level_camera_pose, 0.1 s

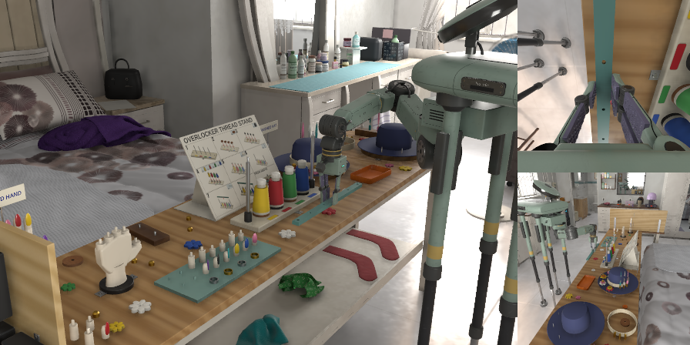R 237 705 1813, 1 100 0, -81 0 58, 23. Base. Camera 786, 0 32 95, 100 0 0
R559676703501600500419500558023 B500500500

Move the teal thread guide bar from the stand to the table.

R561687702500600500419500558017
